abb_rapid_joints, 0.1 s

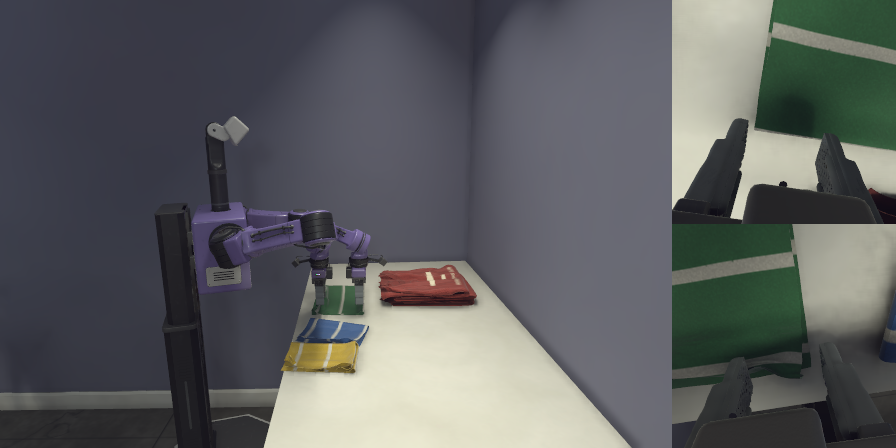R joints 110 35 62 124 -63 -78 124, 376 -76 859, 1 3 -100, -31 -95 -4, 53. L joints 86 -9 86 58 -59 -104 -98, 510 -117 859, 1 3 -100, 31 95 4, 53. Torso joints 703. Base. Camera 82 -1565 1456, 23 95 -21, 97 -24 -3
T_ROB_R: MoveAbsJ [109.7,34.6,62.4,123.7,-63.4,-77.8,124.4], vmax, fine, tool0;
T_ROB_R: g_MoveTo 52.7;
T_ROB_L: MoveAbsJ [86.3,-9.2,85.6,57.5,-59.4,-104.4,-98.0], vmax, fine, tool0;
T_ROB_L: g_MoveTo 52.9;
Set_torso [702.9];
Set_base [0.0,0.0,0.0];

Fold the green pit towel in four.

T_ROB_R: MoveAbsJ [108.6,34.3,62.0,123.2,-64.8,-77.3,124.3], vmax, fine, tool0;
T_ROB_L: MoveAbsJ [85.6,-9.2,85.2,57.6,-60.4,-103.5,-98.3], vmax, fine, tool0;
Set_base [-0.2,0.0,0.0];
